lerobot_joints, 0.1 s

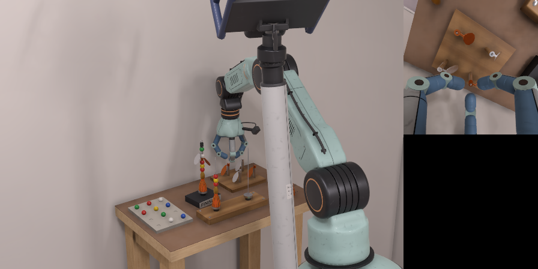R joints 15 45 66 2 63 -105, 596 -157 73, -1 0 -100, 1 100 0, 23, tips 0 -19 132, 17 10 132, -17 9 133. Torso joints 283. Base. Camera -991 1041 937, 77 -53 -36, -57 -82 -2
{"j1.pos": 14.6, "j2.pos": 44.6, "j3.pos": 65.5, "j4.pos": 2.1, "j5.pos": 63.3, "j6.pos": -104.9, "grip.pos": 16, "thumb_x.pos": 0.0, "thumb_y.pos": -19.1, "thumb_z.pos": 132.4, "index_x.pos": 16.9, "index_y.pos": 9.8, "index_z.pos": 132.2, "middle_x.pos": -16.9, "middle_y.pos": 9.3, "middle_z.pos": 132.9, "t1.pos": 282.5, "forward.pos": 0.0, "left.pos": 0.0, "turn_left.pos": 0.0}

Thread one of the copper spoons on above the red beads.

{"j1.pos": 14.0, "j2.pos": 45.7, "j3.pos": 64.2, "j4.pos": 2.0, "j5.pos": 63.2, "j6.pos": -104.2, "grip.pos": 16, "thumb_x.pos": 0.0, "thumb_y.pos": -19.0, "thumb_z.pos": 132.4, "index_x.pos": 16.9, "index_y.pos": 9.9, "index_z.pos": 132.2, "middle_x.pos": -16.8, "middle_y.pos": 9.2, "middle_z.pos": 132.9, "t1.pos": 282.6, "forward.pos": 0.0, "left.pos": 0.0, "turn_left.pos": 0.0}
